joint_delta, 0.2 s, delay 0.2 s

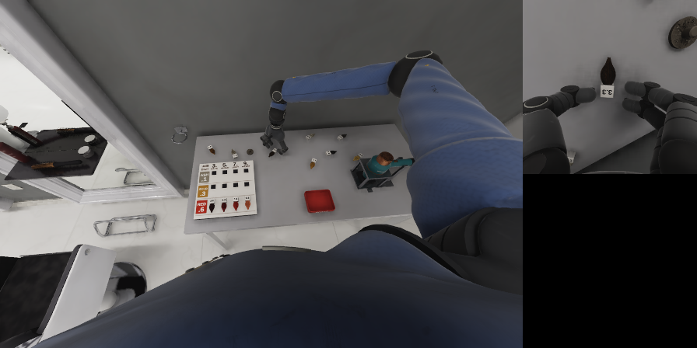R joints 80 34 -107 92 -68 -10 107, 764 -185 849, 1 0 -100, 75 66 1, 41, tips 0 -32 159, 15 31 160, -15 31 160. Torso joints 861. Base. Head -9 59. Camera 126 -16 1661, 51 -7 -86, -15 -99 0

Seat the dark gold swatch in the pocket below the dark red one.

R492501498491508497489489t500506500i500495500m500495500 B500500500 E501499
